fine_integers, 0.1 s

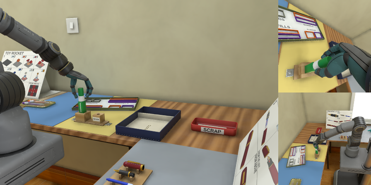R 433 21 856, 0 0 -100, 74 -67 0, 32, tips 13 17 105, 17 61 106, 3 61 105. Base. Camera -373 -631 1117, 87 42 -25, 42 -91 -4
43253,2140,85619,-28710,-12736,4,3176,1267,1686,10472,1746,6146,10584,321,6098,10542,0,0,0

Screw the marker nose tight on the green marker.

43216,2209,85297,-25116,-18873,4,3169,1292,1650,10471,1769,6208,10580,325,6034,10561,11,3,0
